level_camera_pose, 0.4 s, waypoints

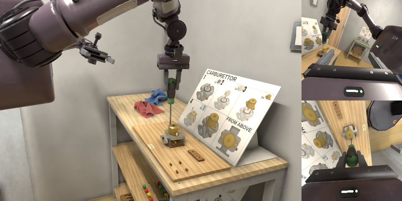R 80 193 857, -2 99 12, -99 0 -16, 32. L -219 100 1009, 46 7 -89, -83 -33 -45, 110. Base. Camera 427, 0 28 96, 100 -1 0
R520548464498599512401500484032 L445525502546507411417467455110 B500500500

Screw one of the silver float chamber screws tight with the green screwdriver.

R519549465508599508426500567000
